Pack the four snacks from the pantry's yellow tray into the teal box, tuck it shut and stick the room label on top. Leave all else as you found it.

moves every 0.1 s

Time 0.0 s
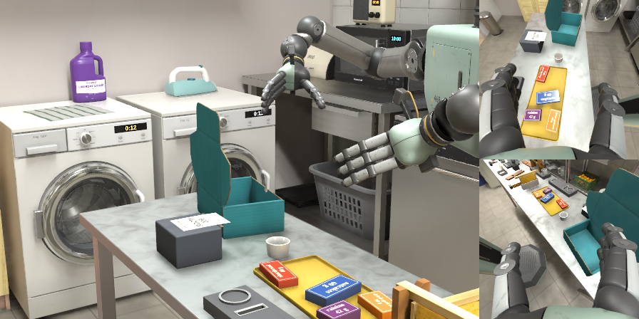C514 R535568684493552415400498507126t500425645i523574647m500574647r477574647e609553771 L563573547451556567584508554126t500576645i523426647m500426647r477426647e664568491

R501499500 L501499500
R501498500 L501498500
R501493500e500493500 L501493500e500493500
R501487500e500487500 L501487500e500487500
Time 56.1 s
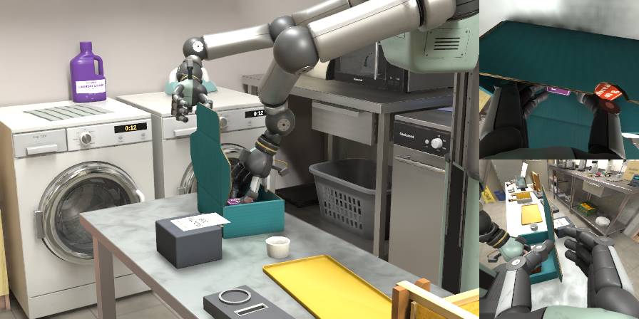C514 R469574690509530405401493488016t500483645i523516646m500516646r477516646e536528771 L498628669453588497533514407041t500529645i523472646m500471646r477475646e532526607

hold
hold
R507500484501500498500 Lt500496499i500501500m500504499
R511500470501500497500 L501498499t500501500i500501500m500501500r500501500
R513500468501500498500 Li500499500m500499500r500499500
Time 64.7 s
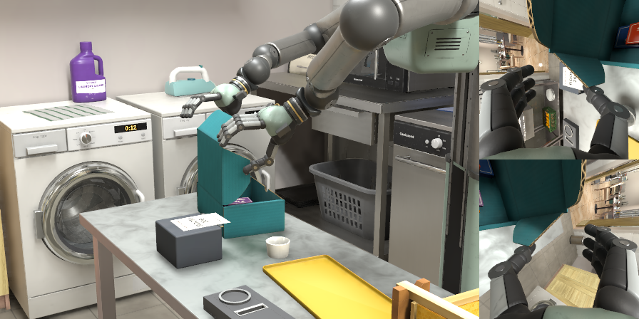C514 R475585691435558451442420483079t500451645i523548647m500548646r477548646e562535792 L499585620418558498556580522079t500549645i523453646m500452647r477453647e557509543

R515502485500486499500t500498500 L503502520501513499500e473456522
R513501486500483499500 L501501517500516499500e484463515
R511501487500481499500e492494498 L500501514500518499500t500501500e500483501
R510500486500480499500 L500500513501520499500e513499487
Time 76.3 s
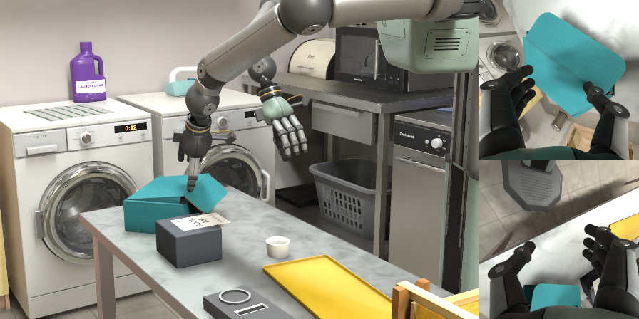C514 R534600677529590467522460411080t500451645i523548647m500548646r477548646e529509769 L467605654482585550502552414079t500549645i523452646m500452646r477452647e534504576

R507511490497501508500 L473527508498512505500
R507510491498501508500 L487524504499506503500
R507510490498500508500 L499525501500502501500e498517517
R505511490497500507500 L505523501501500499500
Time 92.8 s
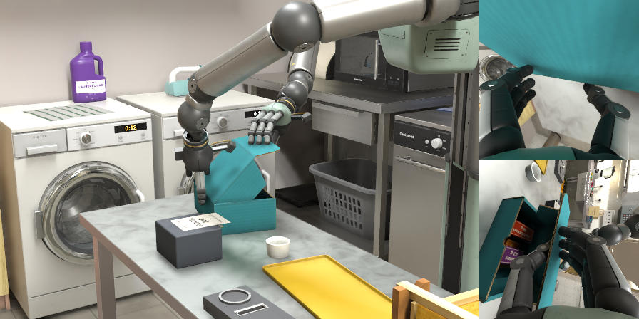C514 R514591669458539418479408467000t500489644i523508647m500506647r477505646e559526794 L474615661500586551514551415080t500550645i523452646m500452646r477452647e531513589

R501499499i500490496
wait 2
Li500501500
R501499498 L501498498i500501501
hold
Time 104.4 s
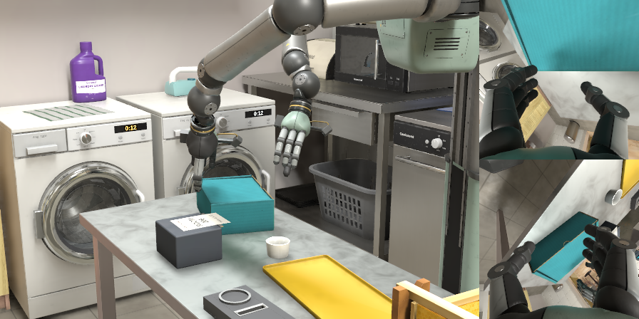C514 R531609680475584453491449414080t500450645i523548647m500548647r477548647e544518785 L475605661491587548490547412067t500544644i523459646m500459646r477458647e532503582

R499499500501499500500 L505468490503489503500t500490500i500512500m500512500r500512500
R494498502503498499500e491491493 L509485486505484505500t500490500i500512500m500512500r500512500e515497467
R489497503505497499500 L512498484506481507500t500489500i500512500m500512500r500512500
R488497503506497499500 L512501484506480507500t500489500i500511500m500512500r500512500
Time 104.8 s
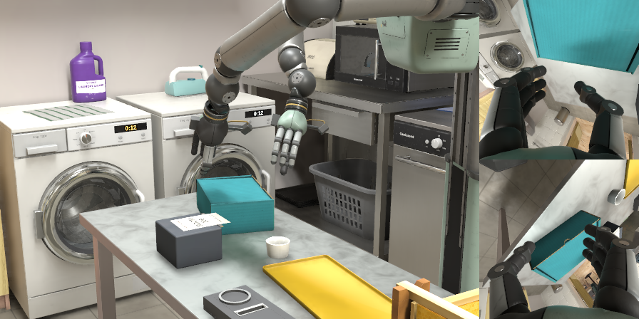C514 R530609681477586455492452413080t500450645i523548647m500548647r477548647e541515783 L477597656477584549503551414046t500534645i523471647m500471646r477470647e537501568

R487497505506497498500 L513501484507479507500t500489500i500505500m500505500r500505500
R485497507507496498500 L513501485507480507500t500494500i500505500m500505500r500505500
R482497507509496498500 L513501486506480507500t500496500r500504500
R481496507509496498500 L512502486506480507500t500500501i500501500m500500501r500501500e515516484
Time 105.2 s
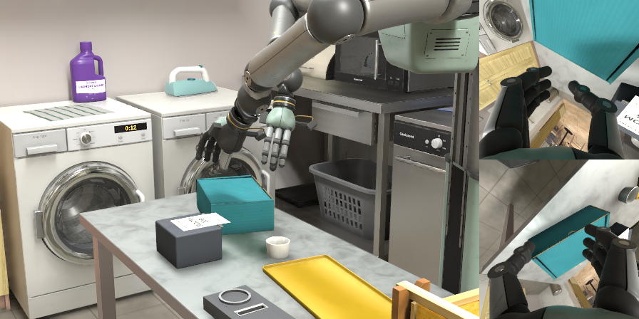C514 R522608684482591464497463407080t500450645i523548647m500548647r477548647e536510779 L482598649451575545525561425026t500524645i523480647m500480646r477479647e546508555

R481496507509496498500 L512502486507479508500t500496499i500502499m500501499r500502499e515517485
R482496508509495498500 L512502486507479508500t500499500i500501500m500501500r500501500
R482496508509495498500 L512503486506479507500i500500501m500501500r500501500
R482496507509496498500 L512503486506479507500t500497499i500501500m500502500r500501500
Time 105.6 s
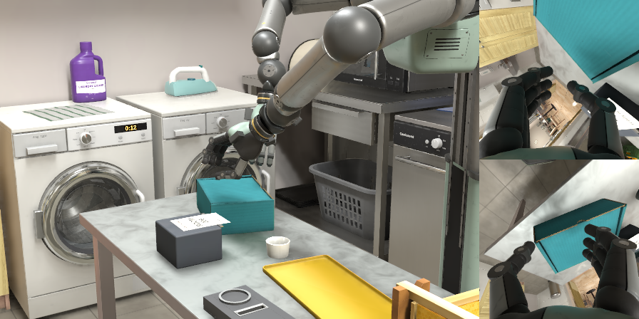C514 R513606687487596475502475403080t500450645i523548647m500548647r477548647e531504772 L486599642431564532539572442024t500523645i523481647m500481646r477480646e552516550

R482497507508496498500e488488481 L512503487506480508500t500499500i500499500m500501500e506521501
R481496508508495499500 L512504486506480508500i500501500e500520508
R482496508509495499500 L510503487505480507500t500497499i500502499m500502499r500502499e493519516
R485497506508496498500 L509502489505482507500t500501500i500500501m500499500r500499500
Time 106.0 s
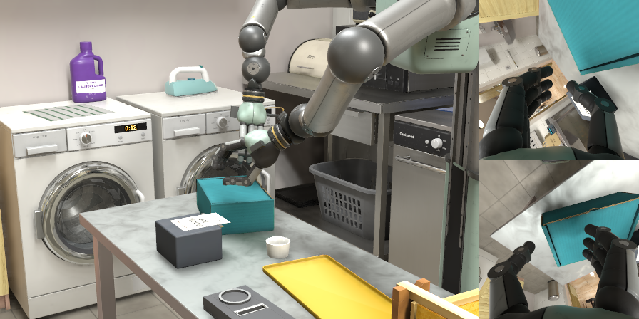C514 R505605691491599486509487401080t500450645i523548647m500548647r477548647e526499765 L491600635417555514546580462022t500521644i523482647m500482646r477481646e553525552

R486497505506497499500 L509502490505484506500t500498500i500501500m500501500r500501500
R491498504504498499500 L506501493503488505500t500495499i500502499m500502500r500502500
R495499503503499499500 L503501496502493504500i500503499
R497499502502499500500 L502501498501495503500t500501501i500499500m500499500r500499500
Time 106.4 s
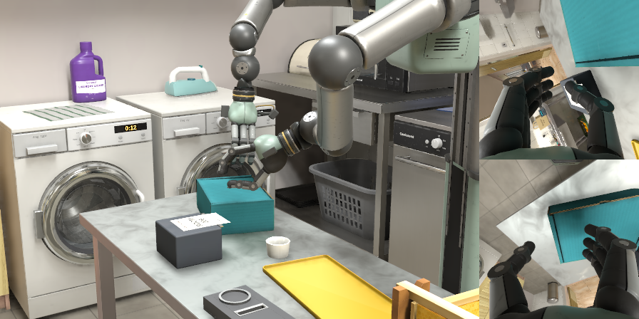C514 R500605693493600493512494401080t500450645i523548647m500548647r477548647e524498760 L493602632413549502547585475016t500518644i523483646m500483646r477483646e546528563

R498498501502499500500 L502500498501495502500r500498501
R498498501502499500500 L503500498501496502500
R497499502502499500500 L503501498501496502500e495507516
R497499502502499500500 L506503508503497501500i500499500e508525508
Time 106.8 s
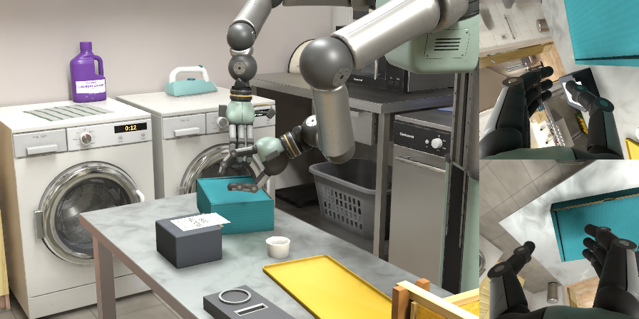C514 R499604693494600496514497401080t500450645i523548647m500548647r477548647e523497758 L494602630412547498546586479020t500520645i523482646m500482646r477481647e543530571

R497499501 L509504517505498500500e533551493
R498498501501499500500 L506502506503496501500e555564482
R497498501502499500500 L501499486500493504500e567562482
R495498502503499499500 L501499481499492505500e567555494
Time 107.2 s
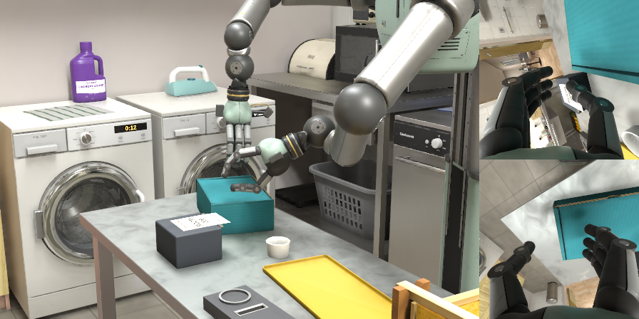C514 R497604694494600498515499401080t500450645i523548647m500548647r477548647e523496757 L495604632411546493546588486021t500520645i523481646m500482646r477481647e563554566

R494499503504498499500 L503502487501492504500e557546507
R493499503504498499500 L504504491502491504500e547537515
R493498503503498499500 L504504494502491504500e538529520
R493498504503498499500 L506506493503488505500e540529529
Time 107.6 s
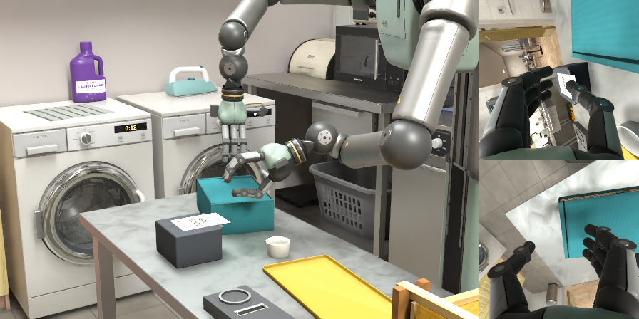C514 R494604695496600503518504402080t500450645i523548647m500548647r477548647e521495753 L497605626411542483543590493021t500520645i523481646m500482646r477481647e584571571

R493498504504498500500 L508511490505483507500e547532541
R493498503504498500500 L509515487506480507500e544528547
R492498503504498499500 L508519484506479507500e534520549
R494498503503499499500 L500521485504484506500e522512540
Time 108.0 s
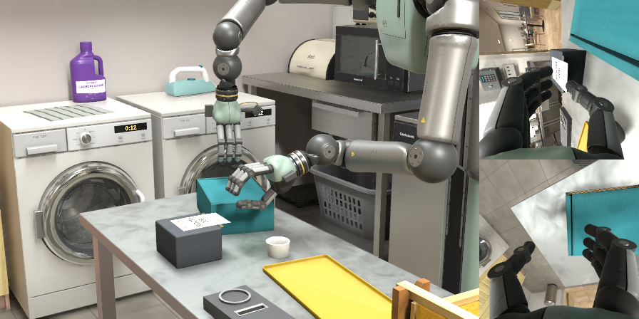C514 R490603697497600509521509403080t500450645i523548647m500548647r477548647e520495748 L500612620415536461534593512021t500520645i523481646m500482646r477481647e602582590

L491524488502492503500e513506527
R500499500 L490520492501497501500e507503516
L495509497
hold
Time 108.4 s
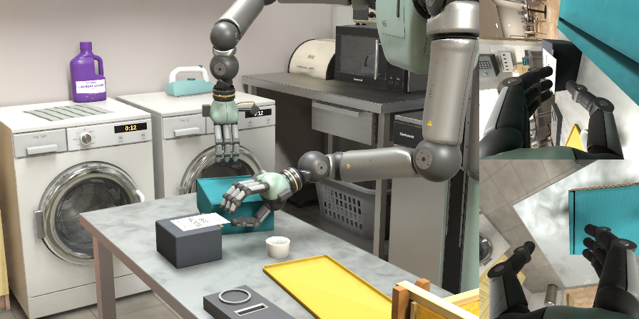C514 R489603698497599510521510403080t500450645i523548647m500548647r477548647e520494747 L496620616417534455530594516021t500520645i523481646m500482646r477481647e607584598

L501498500
hold
hold
hold
R501500501 L500499501
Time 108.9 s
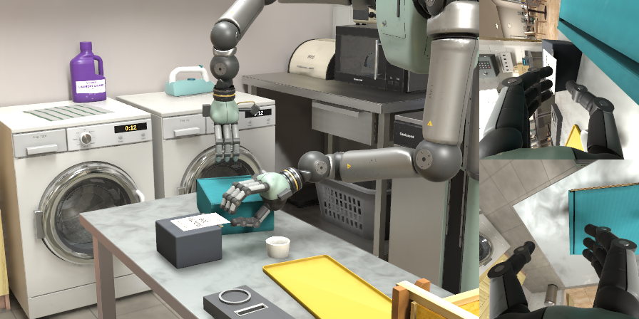C514 R489603698497599510521510403080t500450645i523548647m500548647r477548647e520494747 L496620616417534455530594516021t500520645i523481646m500482646r477481647e607584598

hold
hold
hold
L494499495500500501500t500497500i500503500m500503500r500504500e500501503
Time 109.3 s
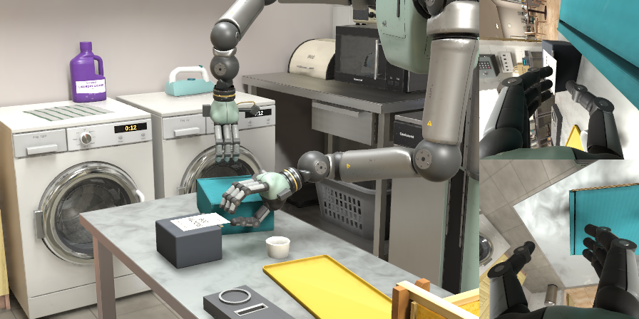C514 R489603698497599510521510403080t500450645i523548647m500548647r477548647e520494748 L496620616417534456530594516021t500520645i523481646m500482646r477481647e606584598

L487499491t500495500i500505500m500504500r500506500e500501505
L485500490m500504500
L486499491t500495500i500505500m500504500r500506499
L492499494t500495500i500505500m500504500r500506499
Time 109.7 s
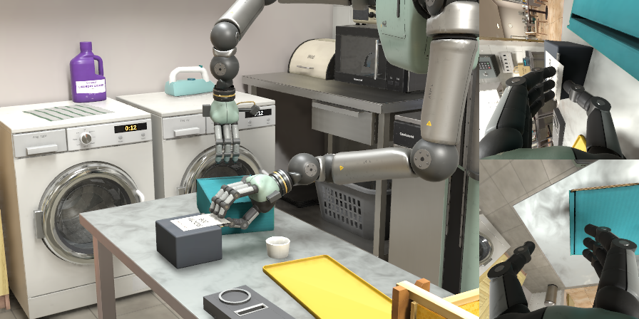C514 R489603698497599510521510403080t500450645i523548647m500548647r477548647e520494748 L489620613417533455529594516011t500515645i523487646m500486646r477487647e605584598

Lt500495500i500505500m500504500r500505500
Lt500495500i500505500m500504500r500505500
Lt500495500i500505500m500504500r500504500
Lt500495500i500505500m500504500r500505500
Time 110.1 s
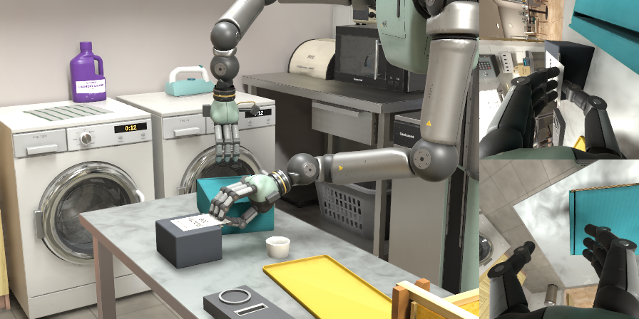C514 R489603698497599510521510403080t500450645i523548647m500548647r477548647e520494748 L489620612417533455530594516002t500510645i523492647m500491646r477492647e605584598

Lt500495500i500505500m500504500r500501500
Li500500499m500505500
Lt500497499i500502499m500501500r500503499
Lt500494497i500504498m500502499r500505498
Lt500491495i500506497m500503497r500507497
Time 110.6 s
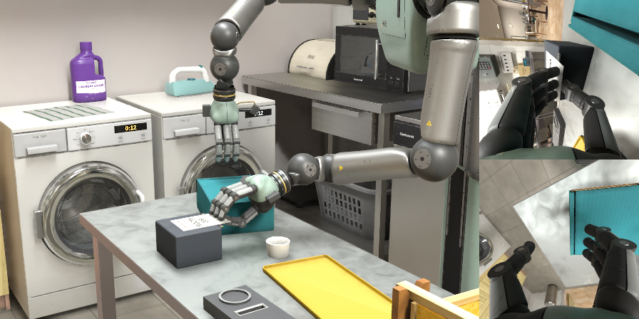C514 R489603698497599510521510403080t500450645i523548647m500548647r477548647e520494748 L489620612417533455530594516000t500509646i523492647m500492647r477492647e605584598

L501497500i500506498m500504498
L501493501
L503489502
L506485503r500505498e507501506
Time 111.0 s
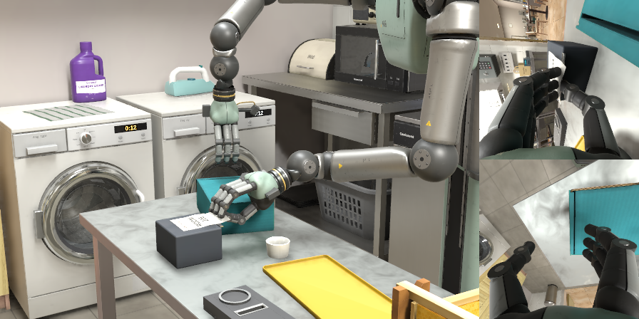C514 R489603698497599510521510403080t500450645i523548647m500548647r477548647e520494748 L489617613417534455530594516000t500507644i523495646m500493646r477495646e605584598

L509480504i500502499m500504498r500503499e515502513
L510474505t500495498m500505498r500501500e519503518
L510467505r500501500e519502521
L508465503e513501518
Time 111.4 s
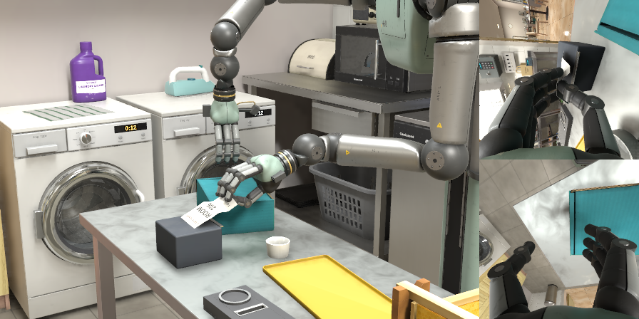C514 R489603698497599510521510403080t500450645i523548647m500548647r477548647e520494748 L493606615417534456530594516000t500506644i523497645m500492646r477497645e613585605

L504477501i500501499m500506497r500502499
hold
L501499499i500501500
hold
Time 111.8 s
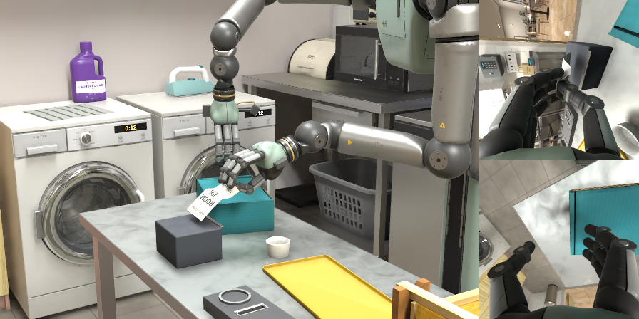C514 R489603698497599510521510403080t500450645i523548647m500548647r477548647e520494748 L494601615417534455530594516000t500506644i523498644m500492646r477498645e615585607

hold
hold
L500498499499505500500
L499496498499511499500
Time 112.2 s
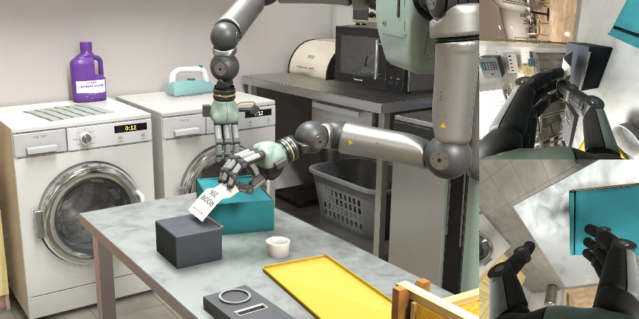C514 R489603698497600510521510403080t500450645i523548647m500548647r477548647e520494748 L494601615416533458530594514000t500506644i523498645m500492646r477498645e615585605

L498495498500516499500
L498494497500519498500
L499494497499520498500
L499494498499521498500
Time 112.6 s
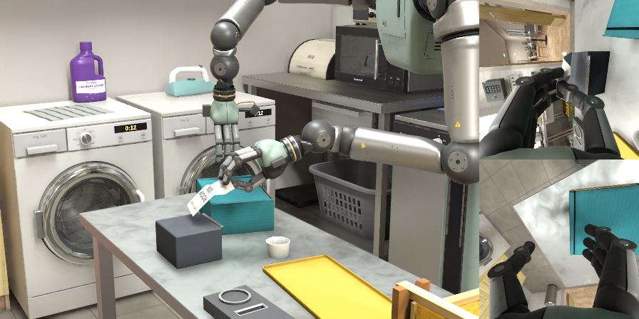C514 R489603698497599510521510403080t500450645i523548647m500548647r477548647e520494748 L493598615409536480535593505000t500506644i523498645m500492646r477498645e619582585

R501499500 L499495500499521498500
L500495500499520498500
L502495501499520498500t500496499m500507497
L503494501499521498500e491467448
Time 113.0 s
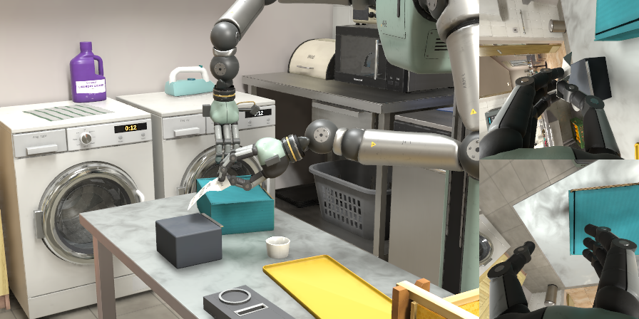C514 R489603698497599510521510403080t500450645i523548647m500548647r477548647e520494748 L492597615408539507538592492000t500506644i523498645m500492646r477498645e620571562

L504495502500521498500e489465453
L504496502500520498500e488467462
L505496503499521498500
L506497504499521498500m500508497
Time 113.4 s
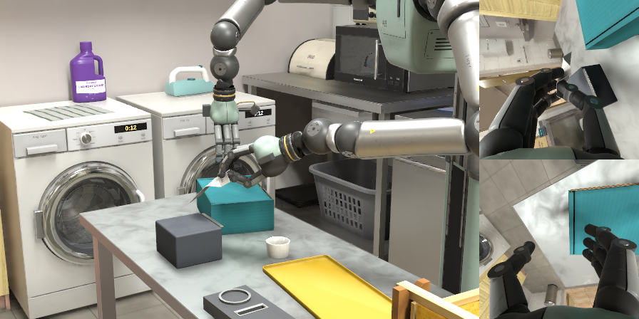C514 R489603698497599510521510403080t500450645i523548647m500548647r477548647e520494748 L494595617416542534536591479000t500506644i523498645m500492646r477498645e615557544

L508496505500521498500
L509496506500521498500
L509496507499520498500
L510497507499520498500
